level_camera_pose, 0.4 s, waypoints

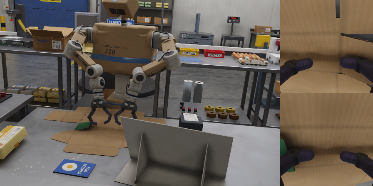R -184 674 1521, 14 93 -34, 99 -16 -2, 38, tips 0 -26 131, 0 28 131. L -52 673 1510, -21 93 -32, 98 17 -15, 39, tips 0 28 130, 0 -28 131. Base. Camera 693, 2 30 95, 100 -6 0
R454669630514593466599484498038t500500500i500500500 L487668627479593468598517485039t500500500i500500500 B500500500

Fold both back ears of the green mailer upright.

R455670630515593467599484498043t500494500 L487670628479593468597517485041t500501500 B501500500
